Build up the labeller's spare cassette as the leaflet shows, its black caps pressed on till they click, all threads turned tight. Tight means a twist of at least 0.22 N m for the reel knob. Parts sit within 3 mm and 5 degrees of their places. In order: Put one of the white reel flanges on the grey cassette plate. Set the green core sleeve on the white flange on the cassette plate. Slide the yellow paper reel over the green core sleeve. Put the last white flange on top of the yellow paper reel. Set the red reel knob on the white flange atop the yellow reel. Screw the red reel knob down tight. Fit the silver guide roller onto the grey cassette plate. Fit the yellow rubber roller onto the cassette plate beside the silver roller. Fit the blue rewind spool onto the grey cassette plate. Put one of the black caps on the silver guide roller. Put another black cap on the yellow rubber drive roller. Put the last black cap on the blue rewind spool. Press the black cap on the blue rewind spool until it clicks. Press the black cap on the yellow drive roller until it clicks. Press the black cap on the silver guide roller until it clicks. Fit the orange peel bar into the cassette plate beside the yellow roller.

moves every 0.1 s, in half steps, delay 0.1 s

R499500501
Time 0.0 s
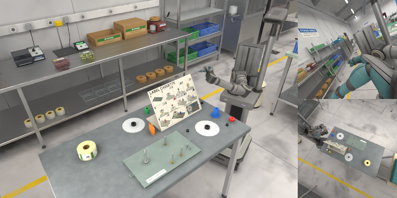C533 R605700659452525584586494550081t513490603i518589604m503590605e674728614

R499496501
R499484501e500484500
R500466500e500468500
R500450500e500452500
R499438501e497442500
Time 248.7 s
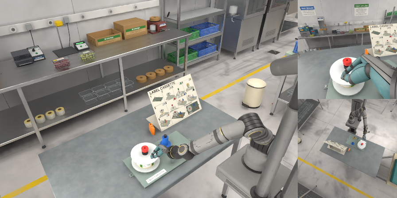C533 R491725451426566489485500599000t513534604i514543606m505537557e595652424

Ri501497499 B507569501
B507571500
B507573500
B507573500
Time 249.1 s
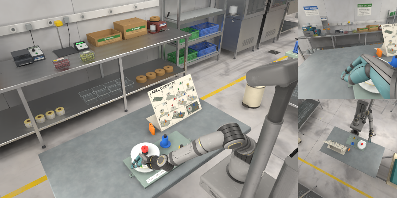C533 R465725436426566489485500599000t514534604i515543605m505537557e570652409

B507573501
B507573501
B507572500
B507570500
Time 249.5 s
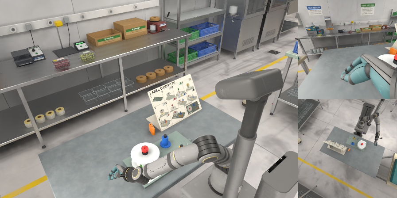C533 R438725419426566489485500599000t514534604i515543606m505537557e542652393

B506567500
B506564501
B506561501
B506557500
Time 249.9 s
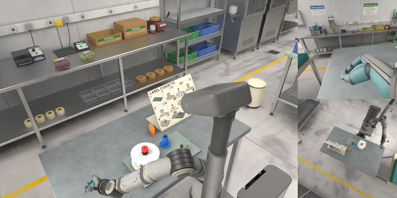C533 R412725404426566489485500599000t514534604i515543606m505537557e517652378

B505552500
B504547500
B504542500
B503536500
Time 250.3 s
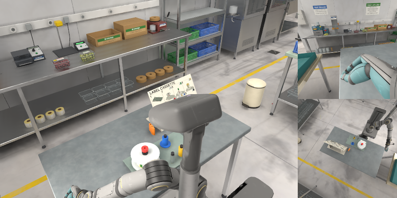C533 R392725392426566489485500599000t514534604i515543606m505537557e497652366

B503530501
B502524500
B502518500
B501511500
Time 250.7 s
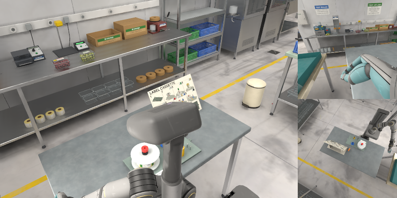C533 R381725385426566489485500599000t514534604i515543606m505537557e486652359

hold
hold
hold
hold
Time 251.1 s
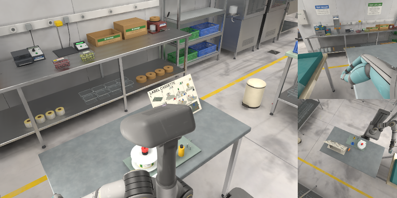C533 R378725384426566488485500599000t514534604i515543606m505537557e483652358

hold
Rt499502499i500500499m500500501
Rt499492502i499512503m500498510
Rt499477503i499527503m499507531
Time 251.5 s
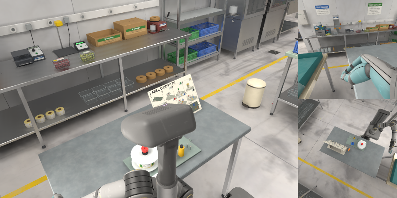C533 R378725384426566489485500599000t514534604i515543605m505537557e483652358

Rt499462501i502540500m498530545
Rt500466499i504535496m499548537
Rt500474496
hold
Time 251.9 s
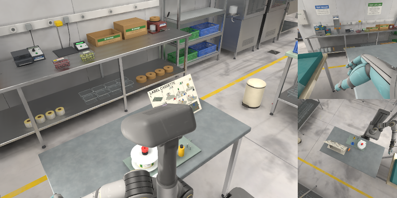C533 R378725384426566489485500599055t513502606i516580607m503559602e483652358

Rm500514500
hold
hold
R503500520t500501500i500499500
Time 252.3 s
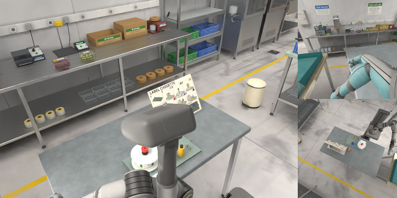C533 R378725384426566488485500599081t512489603i518590604m504587606e483652358

R508502541t500503501i500497501m500499500
R515504575500502500500m500498500
R521506603t500503501i500497501
R529506627500504497500m500497500
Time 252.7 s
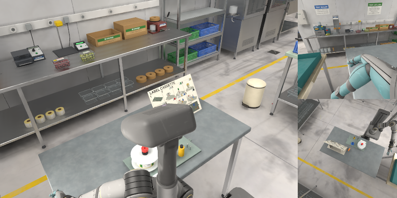C533 R379726390426566489485500599081t513491604i518587605m504588605e483651358

R535508638500506497500t500504501i500496501
R542508642500506497500i500498501m499500500
R548510642499506499500t500508502i500496501m500499500
R552510637500508500500t500503500i500497500m500496500
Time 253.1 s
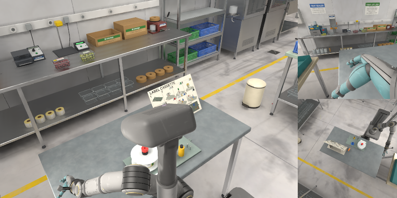C533 R385727412426567491488500599078t513494605i518584606m504586605e481650364

R555508634500510500500t500502500i500499500m500499500
R557508631501510499500t500497499i500502499m500499500
R563508631500512497500t500501499i500498499m500496500
R569508631500514497500
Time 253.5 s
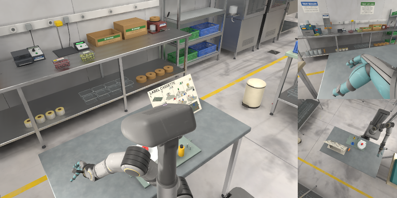C533 R394729435426567495493500600073t513498605i518582606m503584605e481647381

R572508628500518497500t500503500i500496500m500495500
R576508624500520500500t500504500i500496500m500495500
R580508622500522500500i500498500m500499500
R583508619500524500500t500508501i500495501m500499500
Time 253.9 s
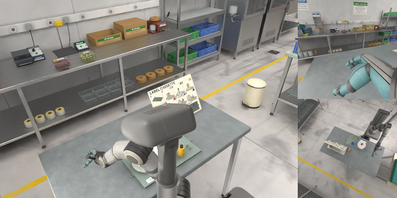C533 R406730458427568502503500600065t513500605i517578605m503578605e483647392

R587508618500526497500t500503500i500496500m500496500
R591508613500528497500t500503500i500496500
R594508611500532497500m500495499
R598508606500534500500t500502500i500497500m500496500
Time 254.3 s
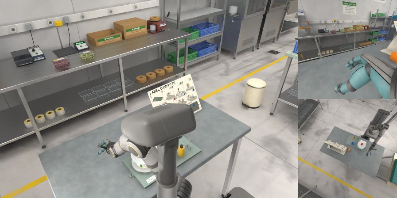C533 R421732478429569513517500598056t513505605i517573606m504575605e485648401

R599510602500536500500t500503500i500496500m500495500e488518524
R603508600501538499500e484522523
R605508596500540497500i500496500m500496500
R607508593500544497500t500503500m500497500
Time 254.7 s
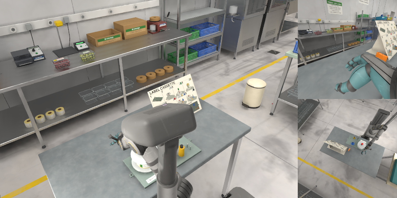C533 R438734497433569527538500593049t513508605i517569606m504569605e484650406

R611510589499546499500i500496500m500496500
R613508585499546499500t500503500
R615508582499548499500t500503500i500497500m500497500
R618508579501548499500t500504500m500498500
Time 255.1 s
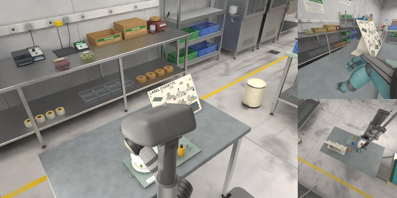C533 R457735513443570543561501580042t513511605i517565606m504565605e480656410

R620508574501550499500t500504500i500498500m500498500
R619510569501550499500i500497500
R615514562499550499500t500507499i500494499m500497500
R600522551499544499500t500501500i501500500m500499500
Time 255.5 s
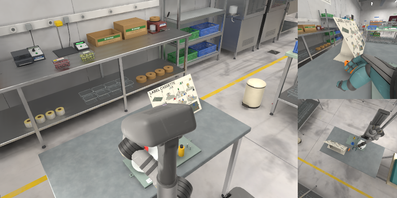C533 R478737526458571557581500559036t513515605i517563606m504563605e472668414

R583528540499536499500
R559530528501526499500i500503500m500501500
R539524517501516499500t500499500
R520516508
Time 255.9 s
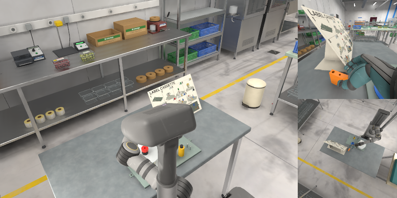C533 R494741534473571564592500539033t513516605i518562605m504562605e468683420

R511508503500504500500
R504502501
hold
hold
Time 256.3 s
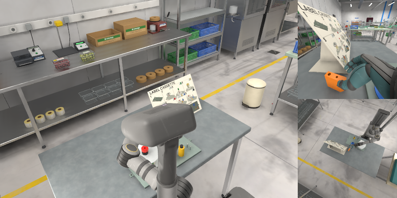C533 R497743535475571566594500535034t513516605i517563605m504562605e468687421

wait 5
R500504503
R497510509
R493520516
R491530524
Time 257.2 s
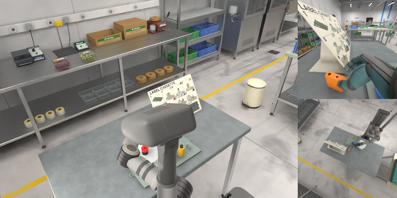C533 R496744536475571566594500535034t513516605i517563605m504562605e468688421

R489536529
R491538530
R491530524
R495522517
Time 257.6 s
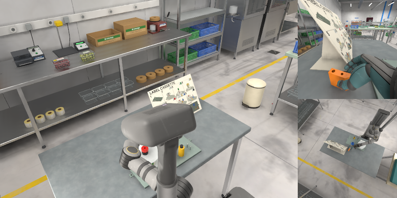C533 R495750540475571566594500535034t513516605i517563605m504563605e469695425

R496512510
hold
hold
Rt500504500i500498500m500497500
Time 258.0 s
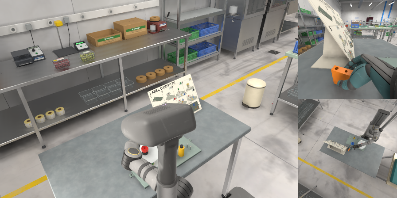C533 R494753543475571566594500535034t513516605i517563605m504562605e470699426

Rt500509500i500492500m500492500
Rt500513500i500489500m500488500
Rt500512500i500488500m500488500
Rt500503499i500499500m500499500
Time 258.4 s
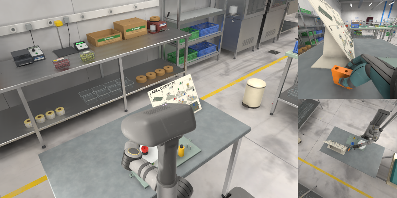C533 R494753543475571566594500535017t513525605i517554605m504554606e470699426

Rt501509496i500496498m500498498
Rt502518493i500492496m500496497
Rt502520493i500488496m500493497
Rt501518493
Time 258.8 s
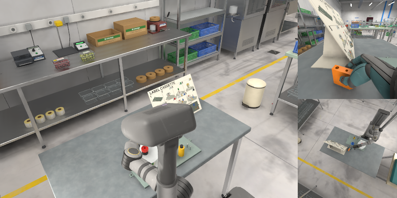C533 R494753543475571566594500535013t513527604i518553605m504553605e470699426

R501490499
R501480501
R500460500t502517494
R500446500
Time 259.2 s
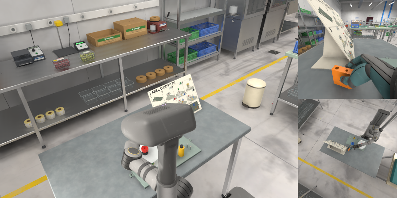C533 R494751543475571566594500535013t513528604i518553605m503553605e470698426

R501442499
R503452500
R501470501
hold
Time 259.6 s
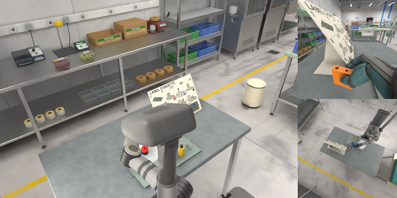C533 R494742543475571566594500535013t513527604i518553605m503553605e470693425

R500494500
hold
hold
R503482497
R508462494
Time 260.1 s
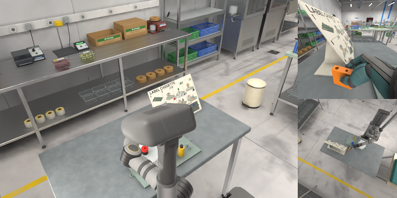C533 R494741543475571566594500535013t513527604i518553605m503553605e470692425

R521434484500498500500
R536418474500496500500
R561420456500494500500
R582436440500492500500
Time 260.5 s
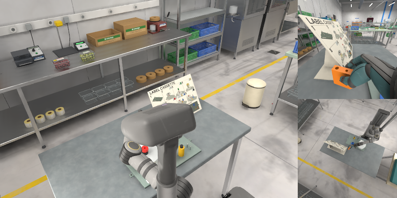C533 R497732540475571566593500536013t513527604i518553605m503553605e470683423

R600460424500490500500
R609476416500488500500
R614488412500488500500
R614494412500486500500
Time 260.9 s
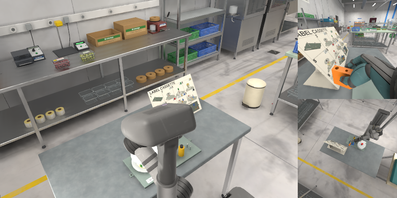C533 R512724529471571564591500541013t513527604i518553605m503553605e482660418

R612502411501486499500e664414463
R609506413501486499500
R608514415503486500500
R605524418500486500500
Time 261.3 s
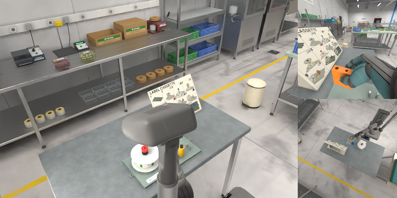C533 R532725513467571562588499548013t513527604i518553605m503553605e510643412

R594538427500488500500
R576550440500490500500
R553560459
R533562474499496501500
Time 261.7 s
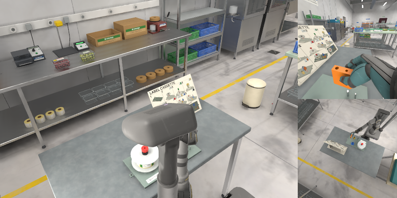C533 R548730500462570560584499554013t513527604i518553605m503553605e524641409

R515550487
R508534494t503517494i499488496m501492497
R503516500
hold
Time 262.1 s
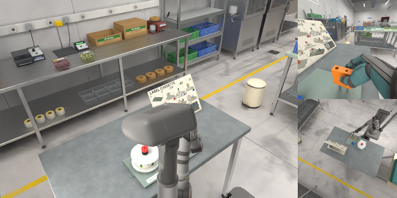C533 R553739496461570559583499556013t513527604i518552605m504553605e527644415

hold
R500500500
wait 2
R500502500501498499500
R500504500
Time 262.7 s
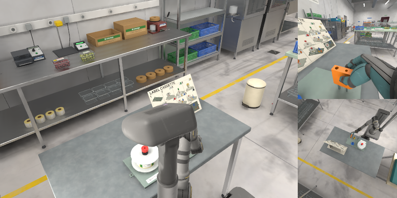C533 R553740496461570559583499556013t513527604i518552605m504553605e527645416

R500510500
R500516500500498500500
R500522500
R500528500500498500500
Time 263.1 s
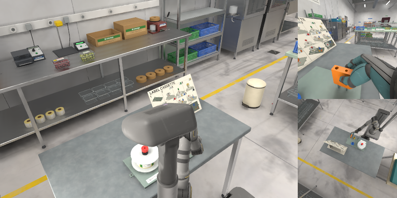C533 R553742496460570559582499557013t513527604i518552605m504553605e528646417

R500532500
R499532501
R499524501
R500516500
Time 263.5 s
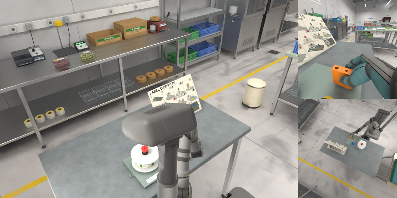C533 R553748496460570559582499557013t513527604i518552605m504553605e529649421

R500508500
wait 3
Rt501509497i499494498m500497498
Rt499500500i500499500m500499500
Rt500499500i500501500m500501500
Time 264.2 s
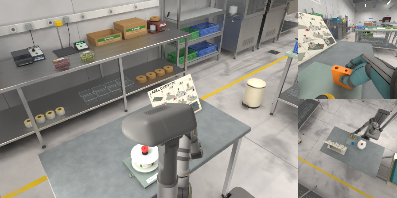C533 R553750496460570559582499557013t514527604i518552605m504553605e529650423

Rt500499500i500502500m500502500
Rt500498500i500502500m500502500
Rt500498500i500503500m500503500
Rt500496500i500504500m500503500
Ri500503500m500503500
Rt499497500m499502500
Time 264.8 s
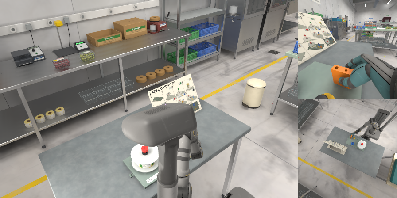C533 R553750496460570559582499557021t514523604i518556605m505556605e529650423

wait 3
R500498500
hold
R504492496
R508482488
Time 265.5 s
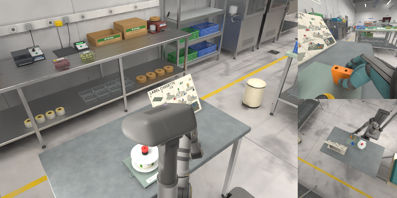C533 R553749496460570559582499557025t513520604i518558605m504558605e529650423

R516466477i499501500m500501500
R523446464
R526426461t500496500i500505500m500504500
R524404465i500504500m500504500
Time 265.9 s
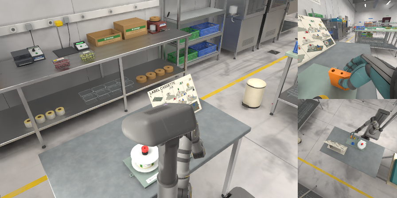C533 R556744493460570559582499557026t513520604i518559605m504559605e530646418

R518394475t500495500i500505500m500505500
R507390487t500494500i500505500m500506500
R503404494m500504500
R500430500t500495500i500504500m500504500
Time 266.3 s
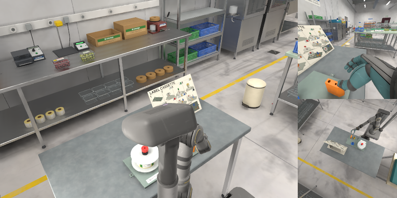C533 R559727488460570559582499557037t513515604i518564605m503565605e527638401

R501458501t500497500m500502500
R500480503
hold
hold
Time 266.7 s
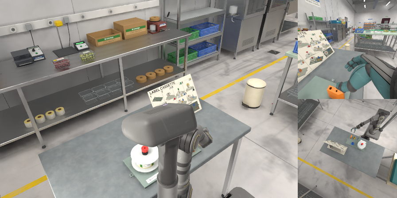C533 R559718487460570559582499557044t513511604i518568605m503568605e525636394

hold
hold
hold
R497502503
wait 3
